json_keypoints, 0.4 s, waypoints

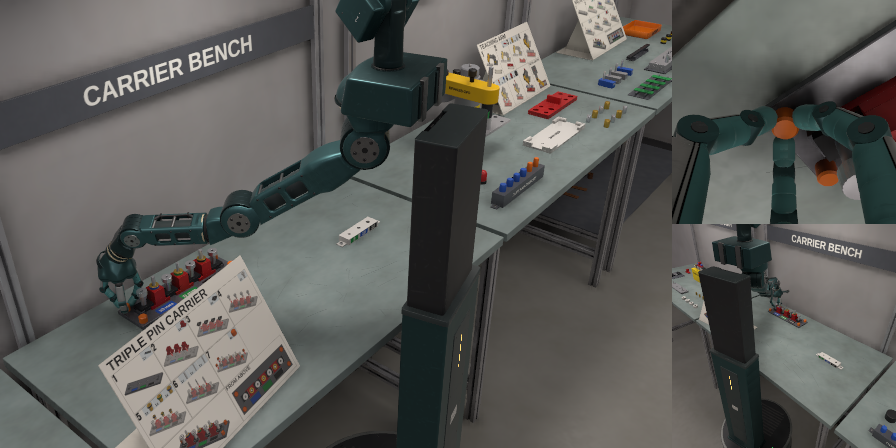R 644 239 31, 0 0 -100, -98 -21 0, 16, tips 0 -15 151, 15 8 152, -14 8 152. Base. Camera -527 1323 1174, 39 -76 -52, -89 -45 -1
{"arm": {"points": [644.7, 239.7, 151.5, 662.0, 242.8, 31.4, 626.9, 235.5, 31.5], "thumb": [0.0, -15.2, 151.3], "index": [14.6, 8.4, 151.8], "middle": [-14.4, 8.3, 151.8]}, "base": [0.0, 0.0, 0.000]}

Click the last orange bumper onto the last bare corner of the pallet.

{"arm": {"points": [644.6, 239.8, 154.6, 654.7, 241.4, 34.6, 634.4, 237.1, 34.6], "thumb": [0.0, -4.6, 146.4], "index": [-1.3, -1.0, 142.8], "middle": [2.2, 0.3, 142.8]}, "base": [0.0, 0.0, -0.001]}
